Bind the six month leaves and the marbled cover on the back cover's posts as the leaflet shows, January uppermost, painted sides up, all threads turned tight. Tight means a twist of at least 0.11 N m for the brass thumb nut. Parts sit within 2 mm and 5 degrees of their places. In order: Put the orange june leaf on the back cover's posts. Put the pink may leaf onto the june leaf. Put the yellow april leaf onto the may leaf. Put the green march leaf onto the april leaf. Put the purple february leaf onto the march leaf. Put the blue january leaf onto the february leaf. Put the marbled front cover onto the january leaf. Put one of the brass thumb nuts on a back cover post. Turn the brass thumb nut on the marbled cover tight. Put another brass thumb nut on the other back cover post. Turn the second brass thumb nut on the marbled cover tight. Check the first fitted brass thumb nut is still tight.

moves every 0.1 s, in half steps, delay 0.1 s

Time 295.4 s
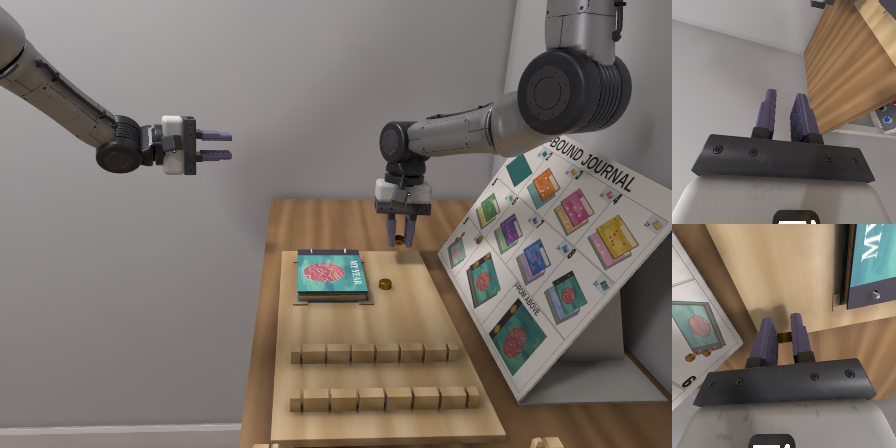C522 R534600481499600494400499497020e577521422 L458559493594506534497599490021e388495430

R483516485536494500500
R486518488531494501500
R491512495518496501500
R498504497
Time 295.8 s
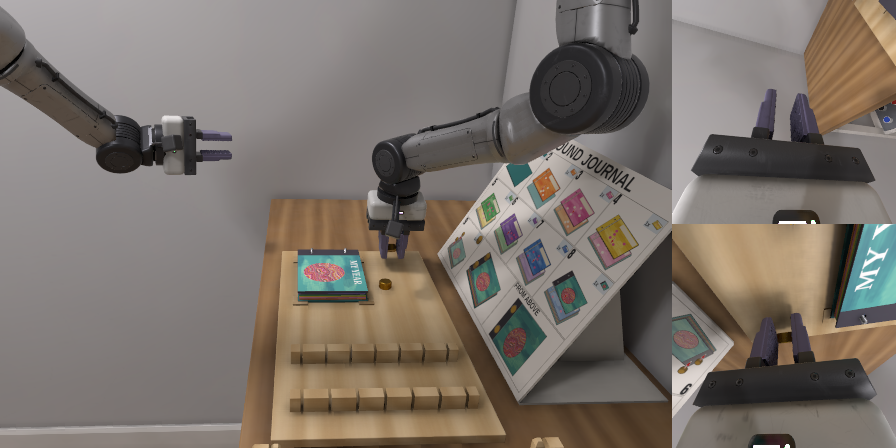C522 R531603478499599515400500493020e577519416 L458559493594506534497599490021e388495430

hold
hold
hold
hold
R500508500502500499500
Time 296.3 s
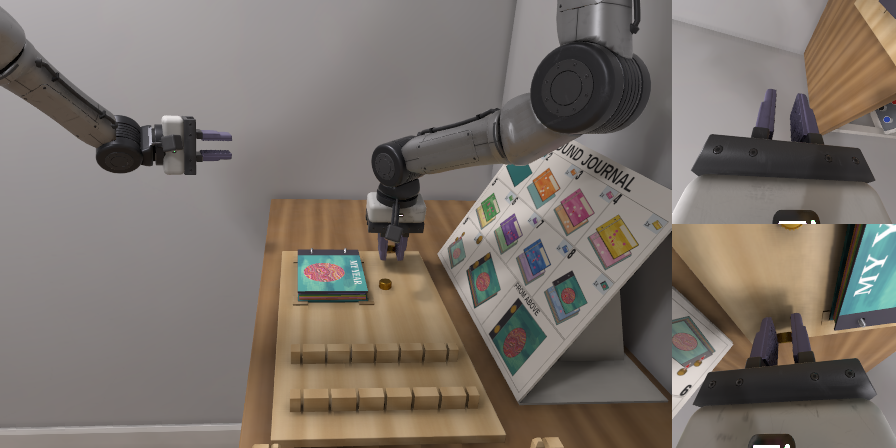C522 R531603478499599515400500493020e577519416 L458559493594506534497599490021e388495430

R500516500504500499500
R498514501
R500510500501500502513
hold
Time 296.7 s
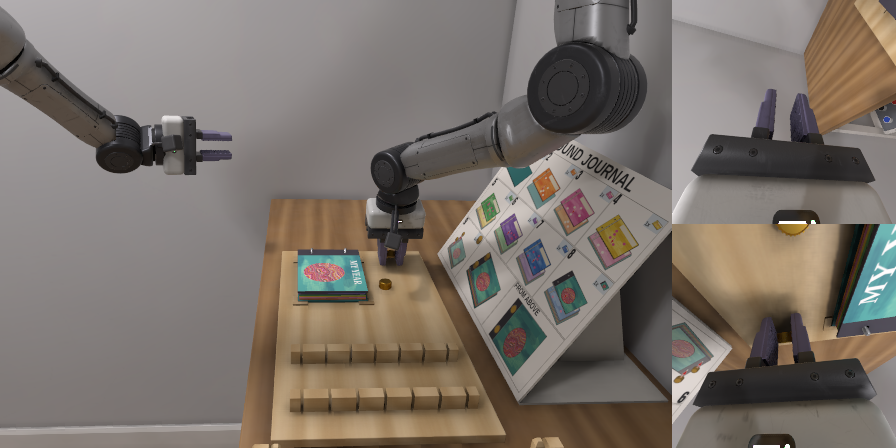C522 R531606478499598517400500493020e577519416 L458559493594506534497599490021e388495430

hold
hold
hold
hold
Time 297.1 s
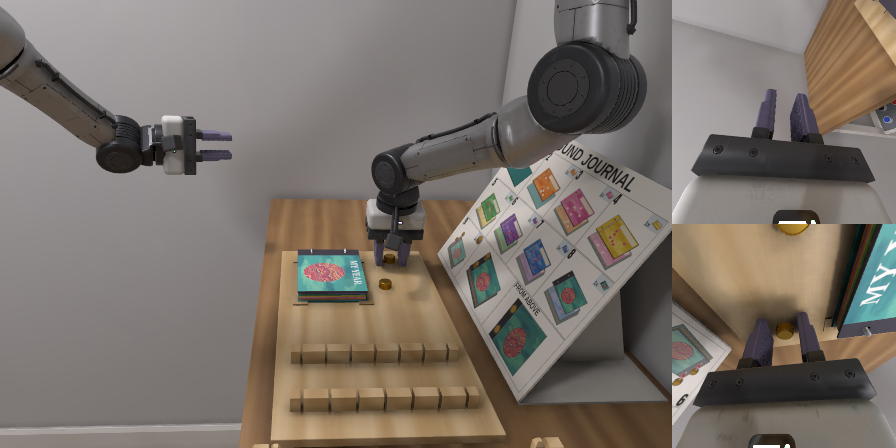C522 R531606478498598517400500493033e577519416 L458559493594506534497599490021e388495430

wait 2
R500502503490500497500
R499502506480500498500
R497500510476500499500
R499500506477500500500
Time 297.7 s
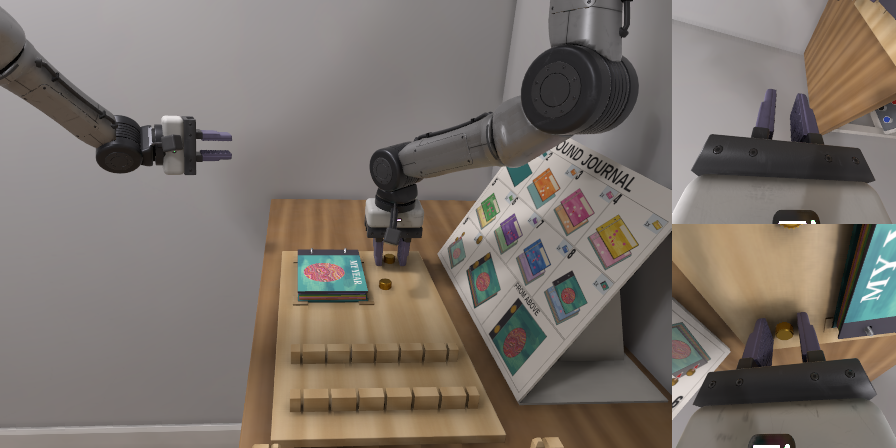C522 R531606480500600504400500493033e575520421 L458559493594506534497599490021e388495430

R498500501487500500500
R500500500494500499500
hold
R498500501500500500468
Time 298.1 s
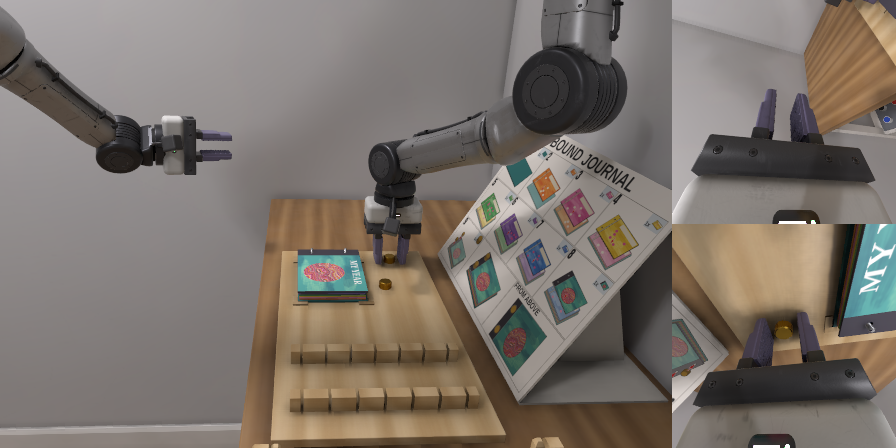C522 R531606480500600499400500493033e574521423 L458559493594506534497599490021e388495430

hold
R500500500
hold
hold
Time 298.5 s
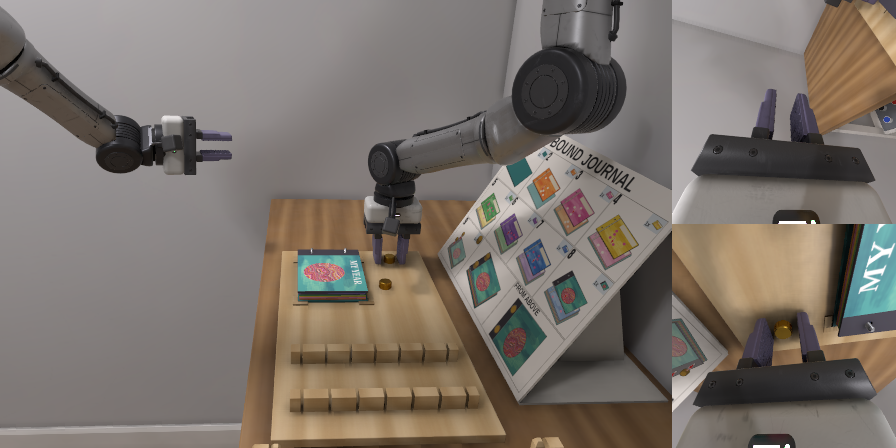C522 R531606480500600500400500493024e574521423 L458559493594506534497599490021e388495430

hold
hold
hold
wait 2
R497480500500498500500
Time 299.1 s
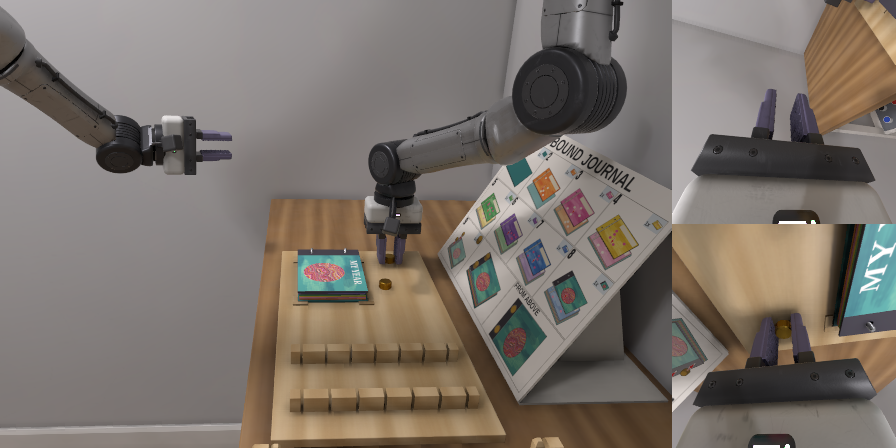C522 R530606480500600500400500493020e574521423 L458559493594506534497599490021e388495430

R494460499500496500500
R482444496500484500500
R464438493500474500500
R441450493500468500500
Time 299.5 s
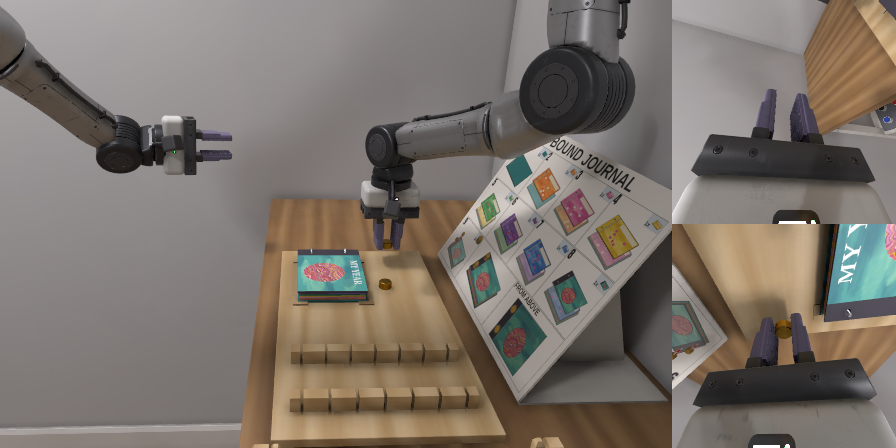C522 R527595479500600500402500482020e576520420 L458559493594506534497599490021e388495430

R424472491500466500500
R427494491500474500500
R440504491500484500500
R465506494500492500500
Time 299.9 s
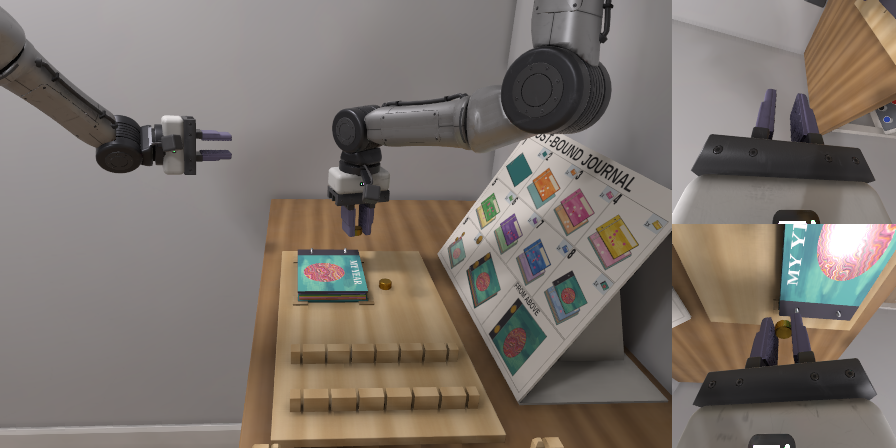C522 R512593477500600500407500464020e569521424 L458559493594506534497599490021e388495430

R486502498
hold
hold
R501500502500458500500e528506529
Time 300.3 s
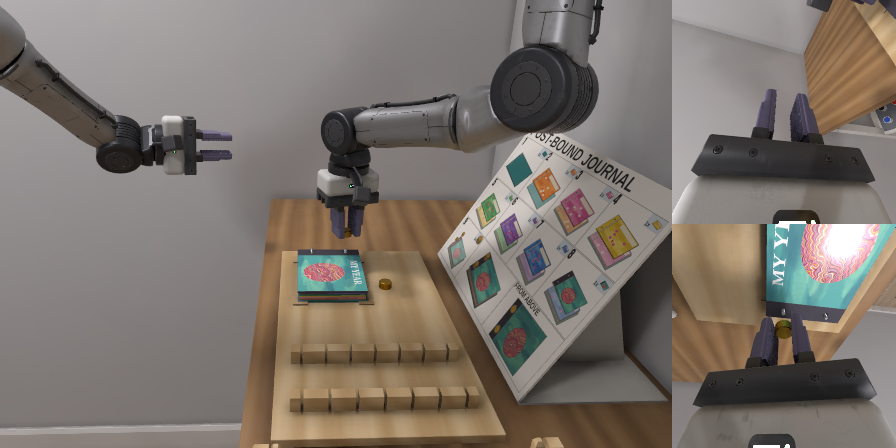C522 R510593477500600500407500463020e568521424 L458559493594506534497599490021e388495430

R501500502500414500500
R502500503500398500500
R499500498498398501500
R499500498500398500500
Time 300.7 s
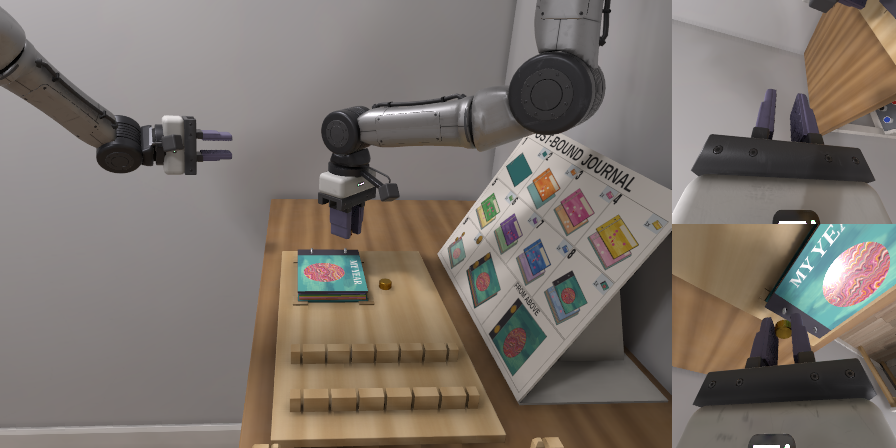C522 R510593477500600500460500408020e577522436 L457559493594506534497599490021e388495430

R503500500500398500500
R501500502500398500500
R500500500500398500500
R500500500499398498500
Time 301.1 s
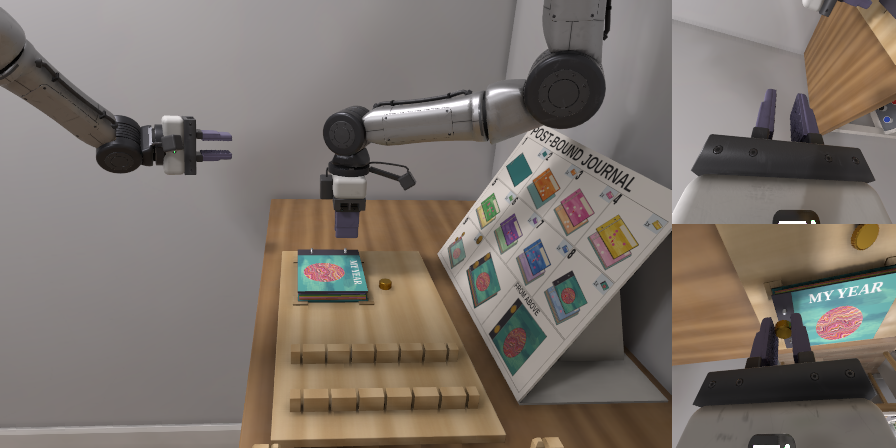C522 R510593477500600501535501406020e584521450 L458559493594506534497599490021e388495430

R500500500499398498500
R500500500498398501500
R502498499498398501500
R500498500500398500500
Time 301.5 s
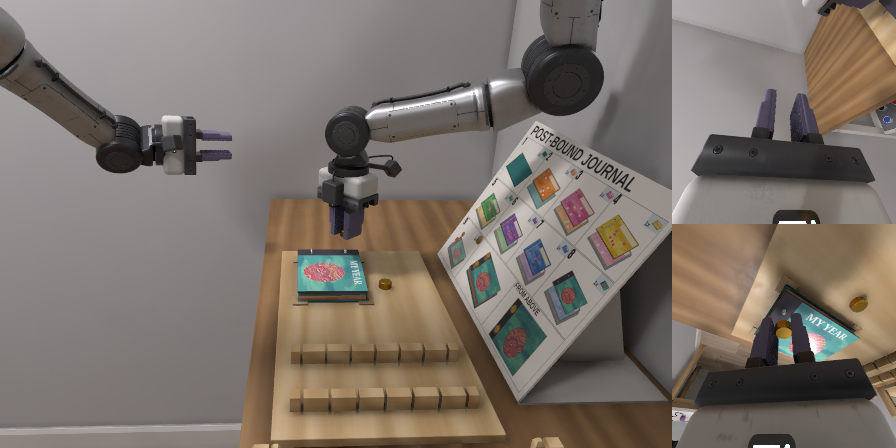C522 R510593477500600500585500448020e586518464 L458559493594506534497599490021e388495430

R500500500500398500500
R500500500500398500500
R501500502500398500500
R500500500500398500500
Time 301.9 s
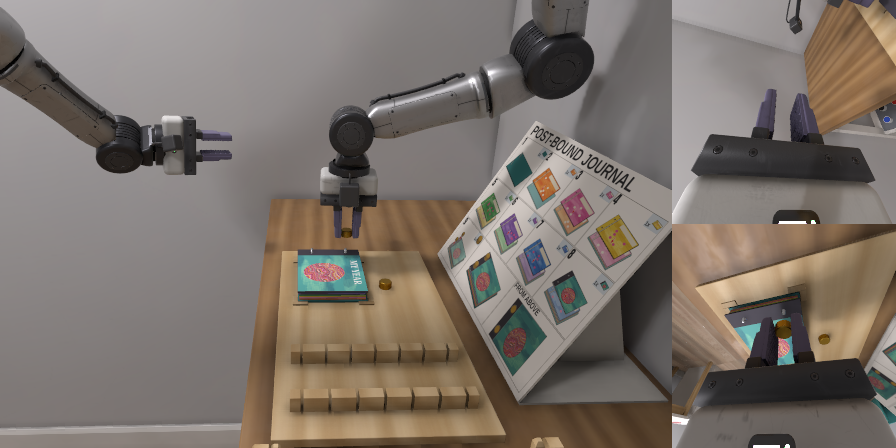C522 R511593477500600501598500521020e585514478 L458559493594506534497599490021e388495430

R500498500499398498500
R500498500499398498500
R500500503498398501500
R498500501498398501500
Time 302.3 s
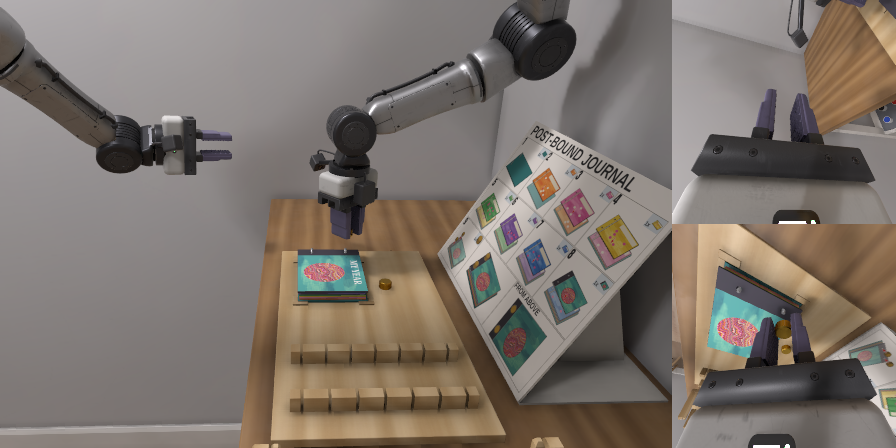C522 R511593477500600500556500583020e581508490 L458559493594506534497599490021e388495430

R500500500500406500500
R500498500500440500500
hold
hold
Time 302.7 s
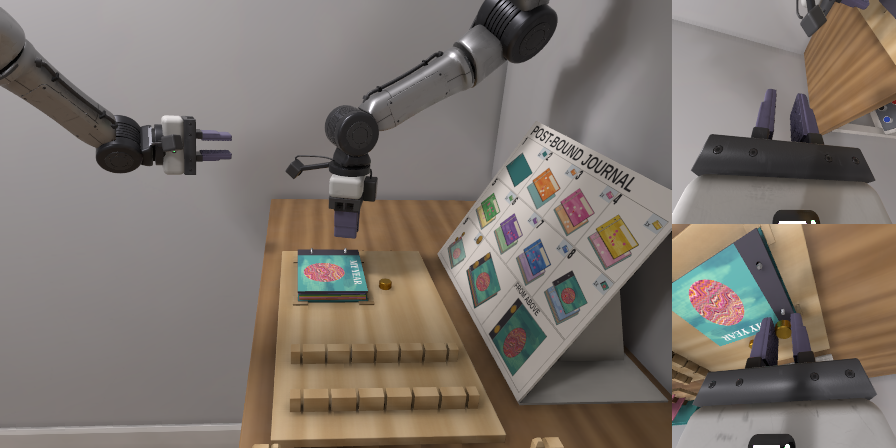C522 R511593477500600500513500599020e577504497 L458559493594506534497599490021e388495430

hold
R500512500
R500524500
R499526498
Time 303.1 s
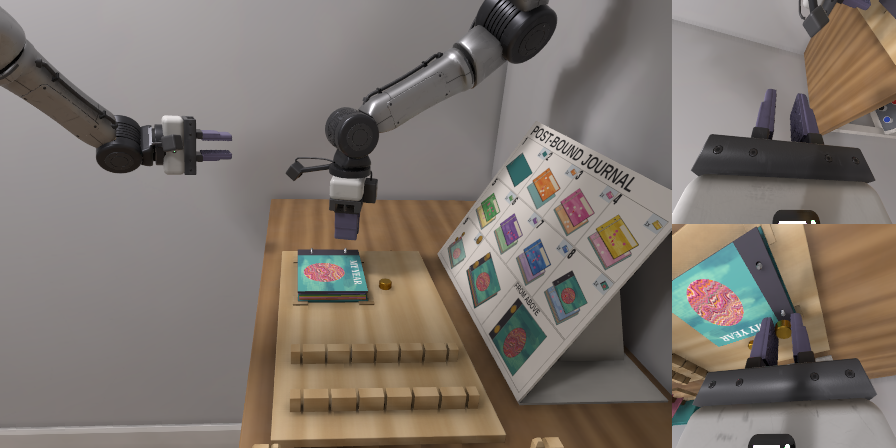C522 R511596477500600500514500599020e577504496 L458559493594506534497599490021e388495430

R499522498
R500516500
R500510500
R500508500
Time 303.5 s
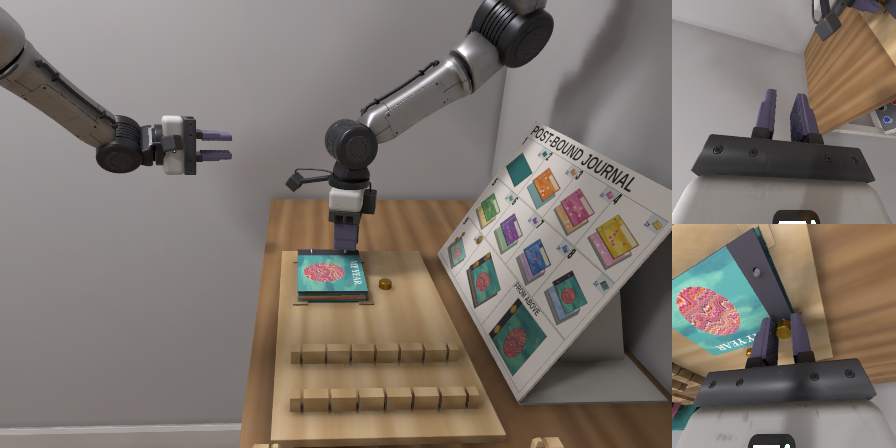C522 R510599477500600500514500599020e575506494 L458559493594506534497599490021e388495430

R500508500
hold
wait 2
R500502500
R500504500500508500500
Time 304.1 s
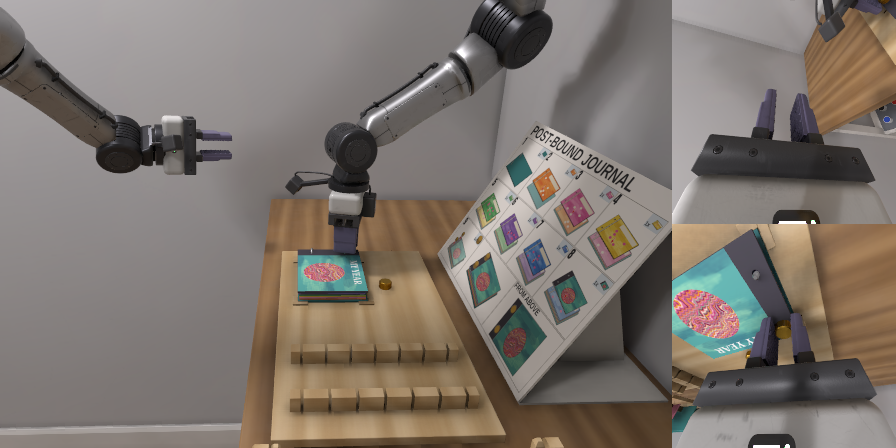C522 R510600477500600500514500599020e575506494 L458559493594506534497599490021e388495430

R500502500500546500500
R499502498500588500500
R499502498500608500500
R499502498500612500500
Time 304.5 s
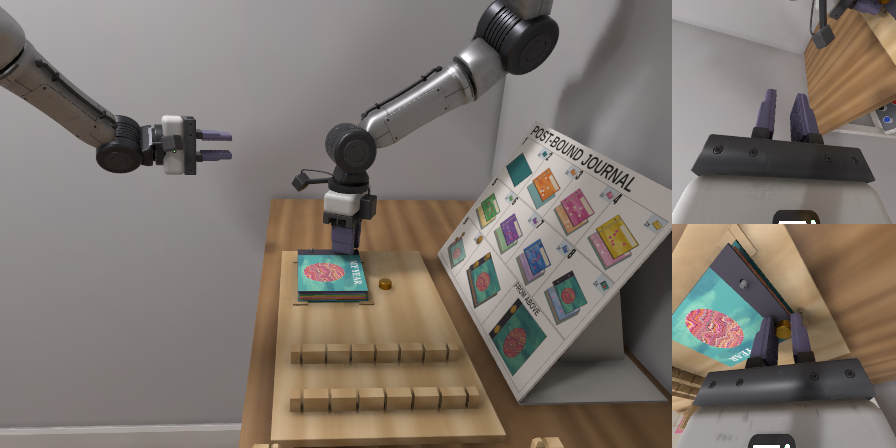C522 R510600477500600500554500584020e579510487 L458559493594506534497599490021e388495430

R499502498500612500500
R499502498500612500500
R499502498500614500500
R499502498500614500500
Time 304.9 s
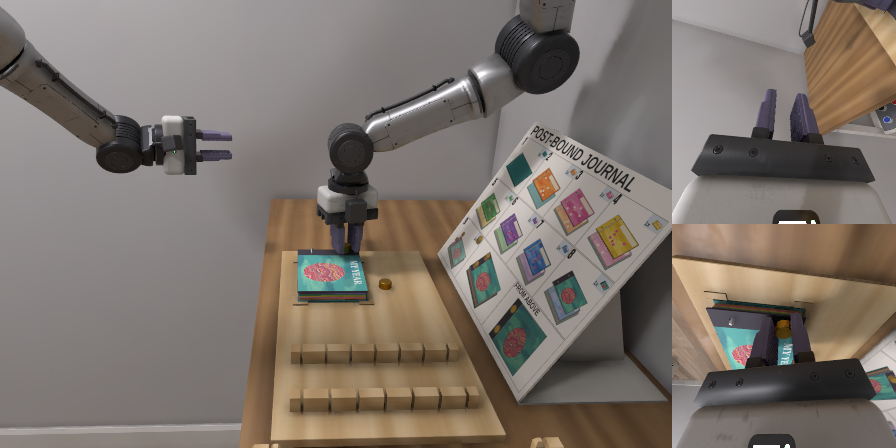C522 R510600477500600500600500506020e583516474 L458559493594506534497599490021e388495430

R499502498500612500500
R499502498500614500500
R499502498500614500500
R500502500500614500500
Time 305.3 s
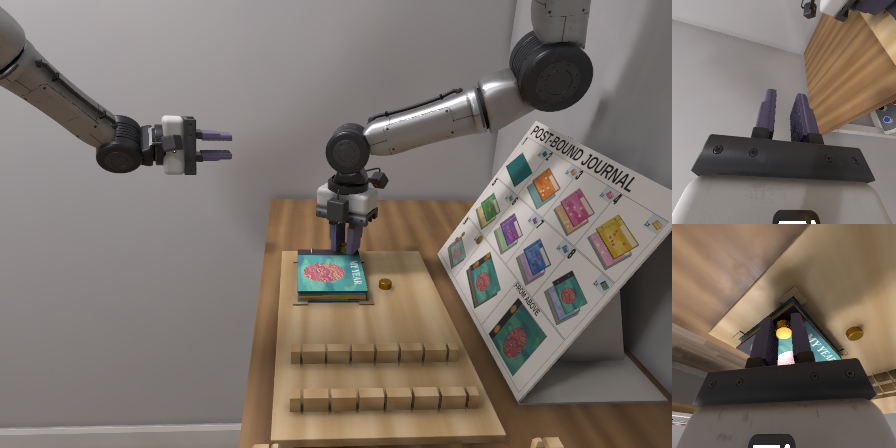C522 R510600477500600500579500438020e583520460 L458559493594506534497599490021e388495430

R500502500500614500500
R498502501500614500500
R500502500500612500500
R500502500501612502500
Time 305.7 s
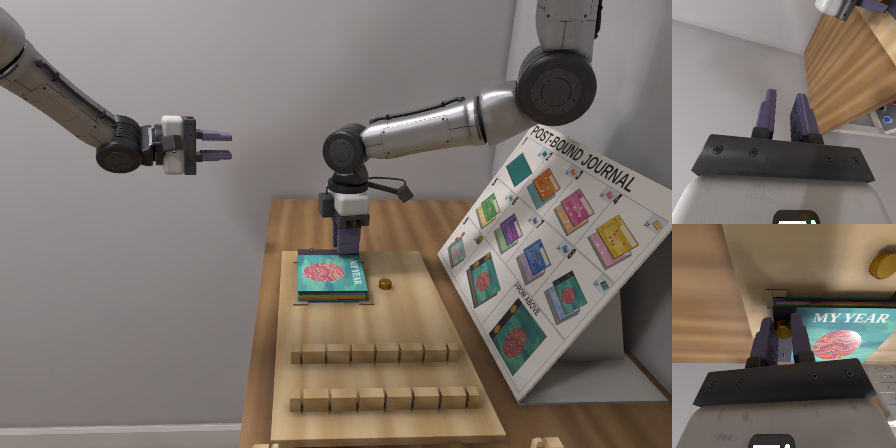C522 R510600477500600500507500400020e579522446 L458559493594506534497599490021e388495430

R500502500501614502500
R499502498500614500500
R499500498500612500500
R500500500500612500500
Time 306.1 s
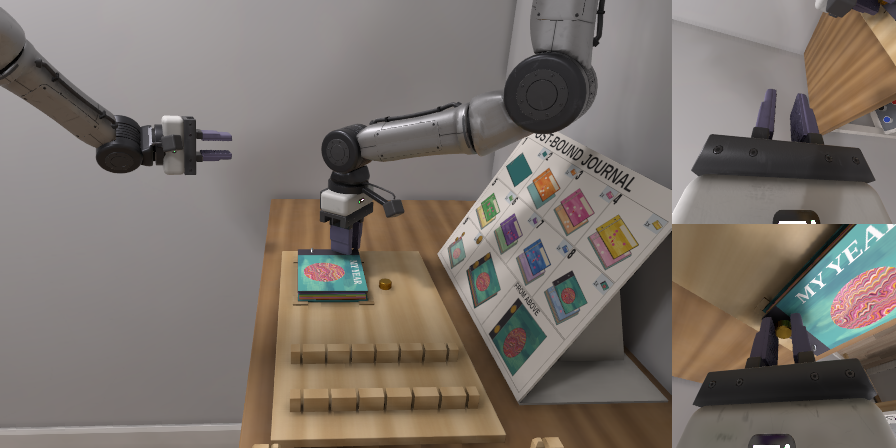C522 R510600477500600500431500428020e571522432 L458559493594506534497599490021e388495430

R500500500500614500500
R498500501500614500500
R497500500500614500500
R499500498500612500500e446484464
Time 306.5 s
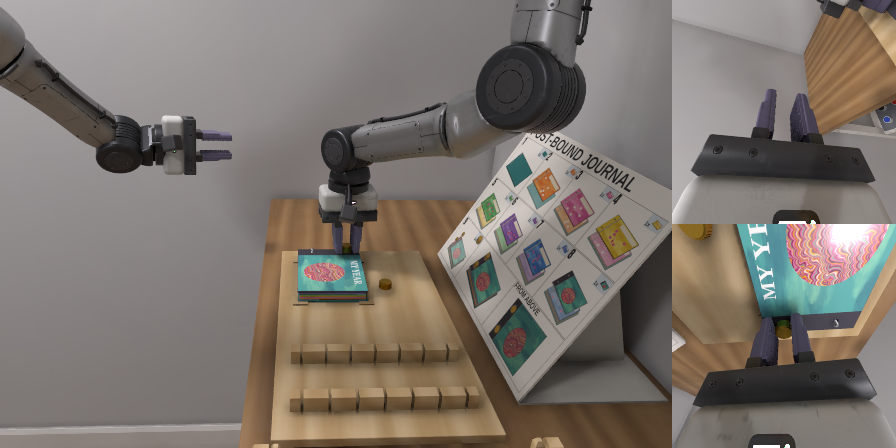C522 R511600477500600500400500503020e558520420 L458559493594506534497599490021e388495430

R499500498500612500500e471490482
R500500500500612500500e488496494
R500500500500612500500e499500498
R500500500500612500500e499500498
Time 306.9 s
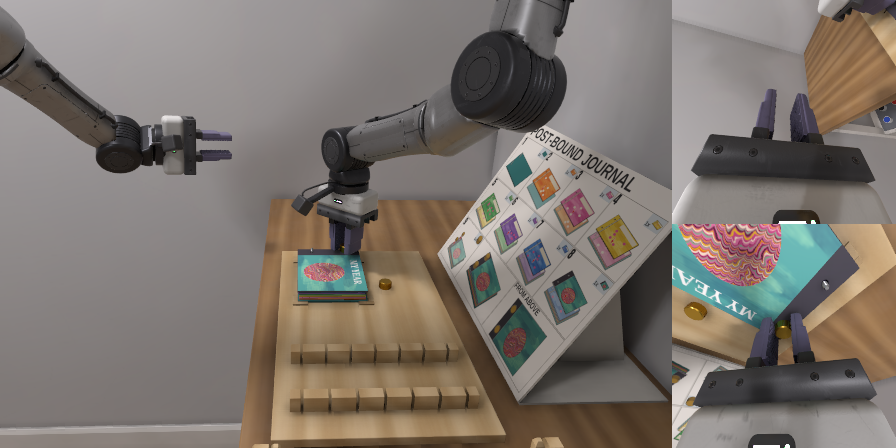C522 R510600477500600500435500576020e554518418 L458559493594506534497599490021e388495430

R500500500500612500500e500500500
R500500500500612500500e500500500
R500500500500612500500e499498498
R500500500500608500510e503500500
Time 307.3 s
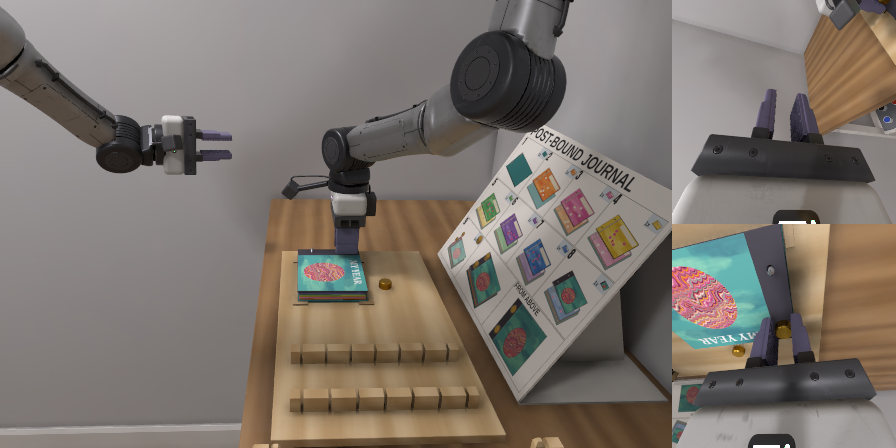C522 R511600477500600500512500599020e554518418 L458559493594506534497599490021e388495430

R500500500500574500508e500500500
R500500500500536500500
R499500498500514500500
hold
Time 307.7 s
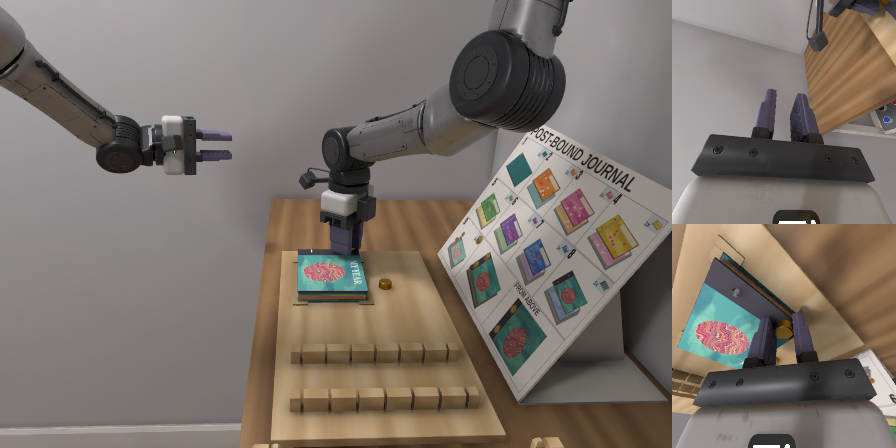C522 R510600477500600500555500583030e553518417 L458559493594506534497599490021e388495430

hold
R501500502
hold
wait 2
R498500501500454500500e532510518
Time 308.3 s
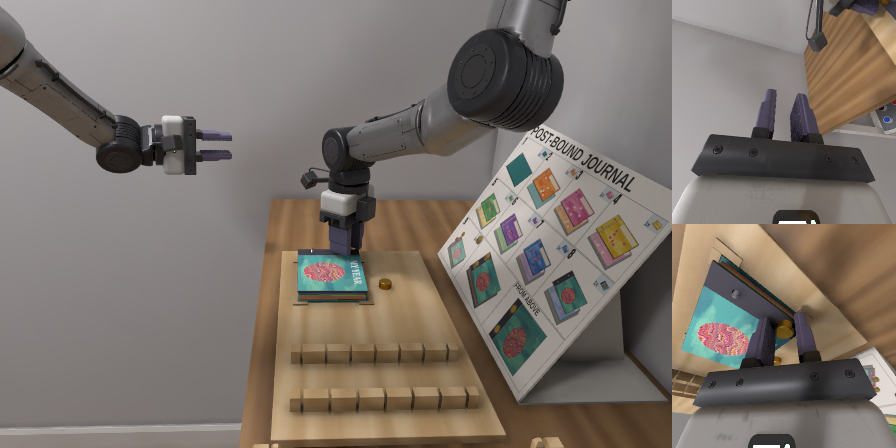C522 R511600477500600500556500583028e553518417 L458559493594506534497599490021e388495430

R498500501500406500500
R503500500500388500500
R500500500500386500500e563514552
R500500500500388500500
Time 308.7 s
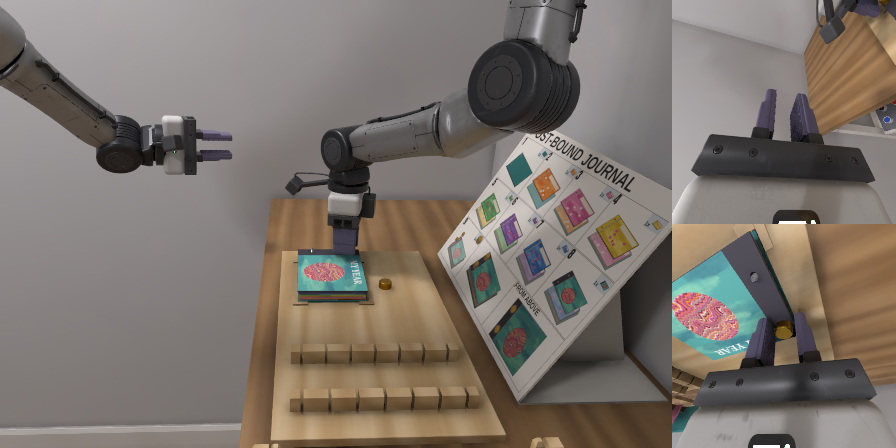C522 R510600477500600500484500599028e565521426 L457559493594506534497599490021e388495430

R503502500500388500500
R499500498498388501500e549504563
R500500500498388501500
R501500502500388500500
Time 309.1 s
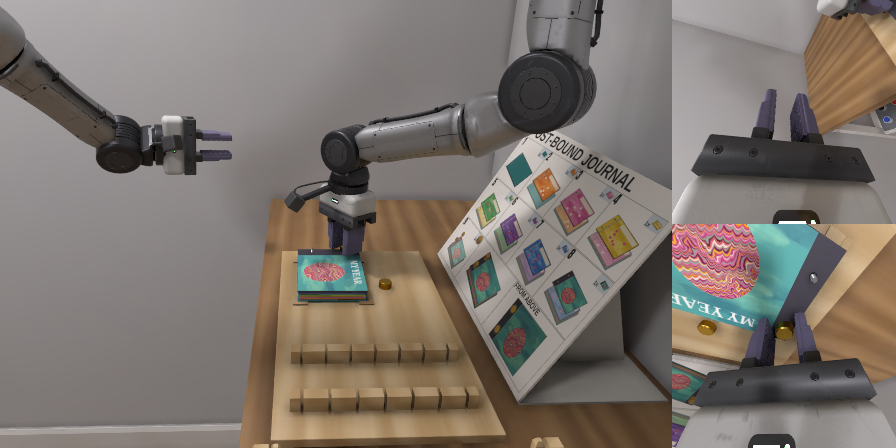C522 R510600477500600500422500563028e576522439 L458559493594506534497599490021e388495430

R500500500500388500500e531496569
R500500500499388498500
R500500503499388498500
R500500500498388501500
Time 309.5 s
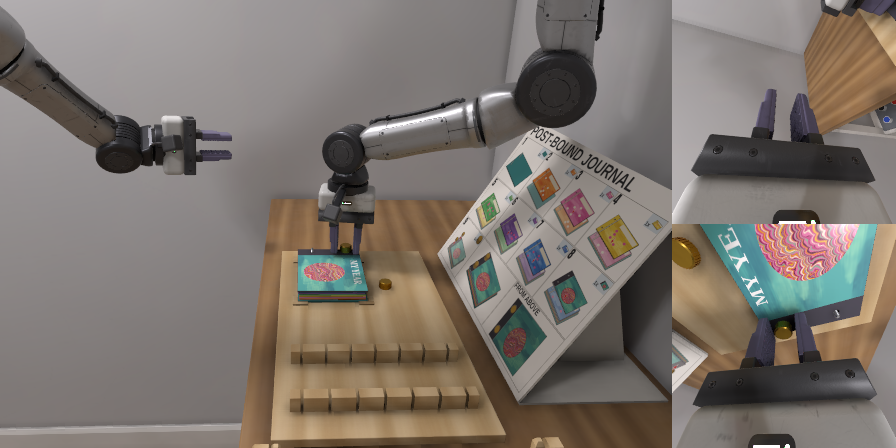C522 R511600477501600501401501485028e581521453 L458559493594506534497599490021e388495430

R500500500498386501500e515486572
R501500502500388500500
R498500501500388500500
R499500498499388498500
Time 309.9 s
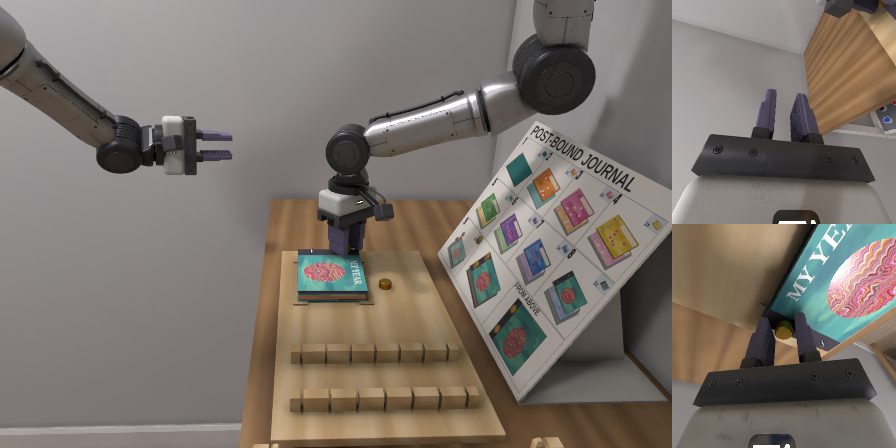C522 R510600477500600501445501417028e583518467 L458559493594506534497599490021e388495430

R500500500499388498500e493478569
R498498501498388501500
R500498503498388501500
R500500500500388500500
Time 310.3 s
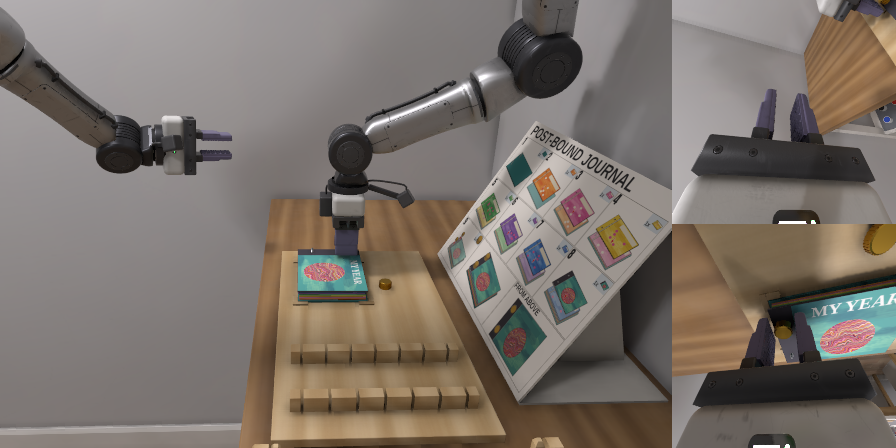C522 R510600477500600500535500406028e581513481 L458559493594506534497599490021e388495430

R500500500500388500500
R499500498500388500500e469468557
R500500500500388500500
R498500501500388500500
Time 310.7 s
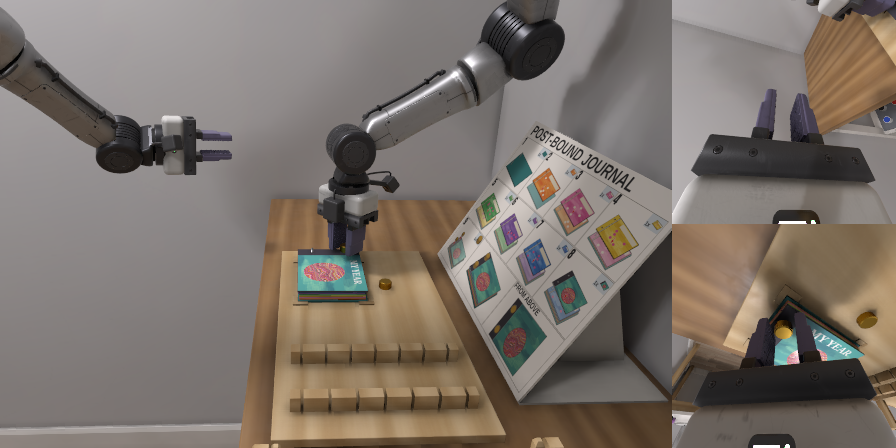C522 R510601477500600501589501453028e575507493 L458559493594506534497599490021e388495430

R500500500499388498500
R500498500499388498500e474480528
R500498503500388500500e498496504
R502500499500388500500e506504495
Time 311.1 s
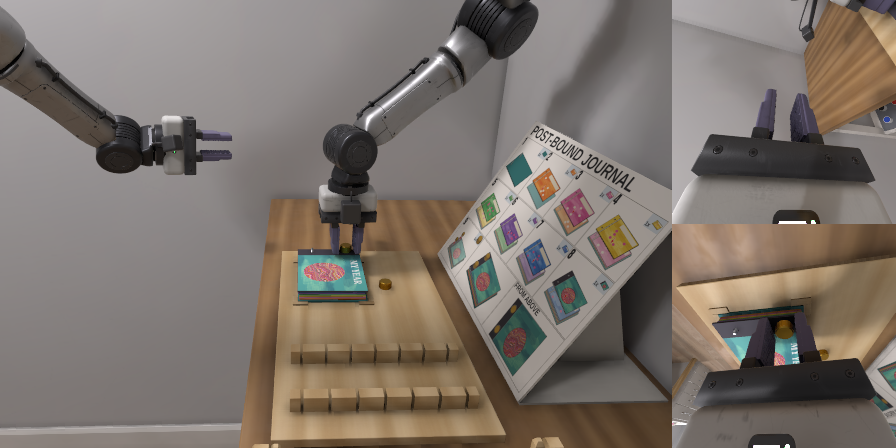C522 R510600477500600500594500534028e570503498 L457559493594506534497599490021e388495430

R502500499500388500500e502502499
R498500501500388500500e498500501
R498500501500392500485e491494507
R500500500500426500500
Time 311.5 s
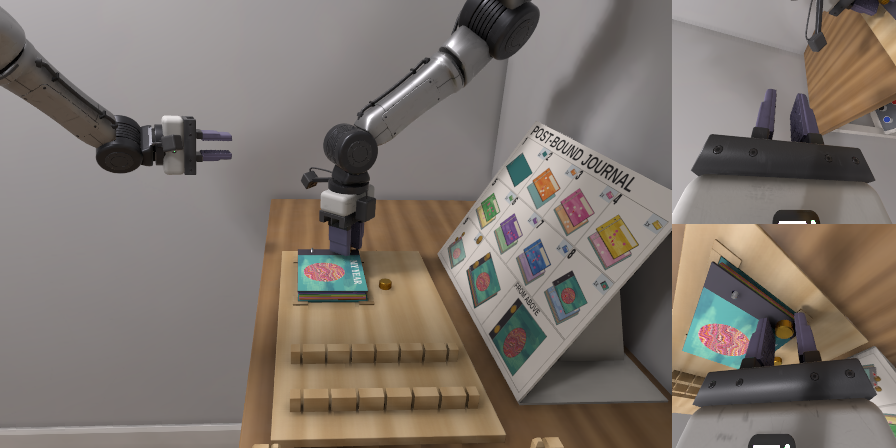C522 R510600477500600500539500592028e570502499 L458559493594506534497599490021e388495430

R500500500500464500500
R500500500500488500500
R500500500500496500500
hold
